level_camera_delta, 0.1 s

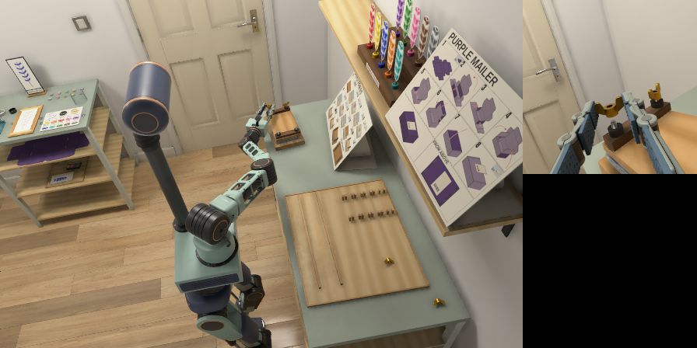R -123 1284 1627, 36 -2 93, 93 1 -36, 37. Base. Camera 1399, -9 73 67, 99 12 0

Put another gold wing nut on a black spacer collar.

R500500500499499500487 B500500500
